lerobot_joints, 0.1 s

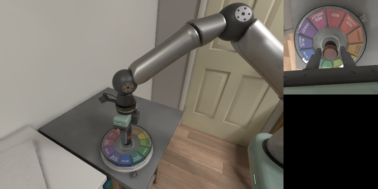R joints 7 48 44 89 -37 58 -146, 579 207 892, 1 0 -100, 23 -97 0, 46. Torso joints 495. Base. Camera 353 525 1302, 40 -76 -51, -88 -48 3
{"j1.pos": 7.4, "j2.pos": 48.0, "j3.pos": 43.9, "j4.pos": 89.1, "j5.pos": -37.5, "j6.pos": 58.1, "j7.pos": -146.0, "grip.pos": 42, "t1.pos": 494.7, "forward.pos": 0.0, "left.pos": 0.0, "turn_left.pos": 0.0}

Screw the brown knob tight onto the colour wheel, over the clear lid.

{"j1.pos": 7.4, "j2.pos": 48.0, "j3.pos": 43.8, "j4.pos": 89.2, "j5.pos": -37.5, "j6.pos": 58.0, "j7.pos": -146.0, "grip.pos": 26, "t1.pos": 494.7, "forward.pos": -0.1, "left.pos": 0.0, "turn_left.pos": 0.0}
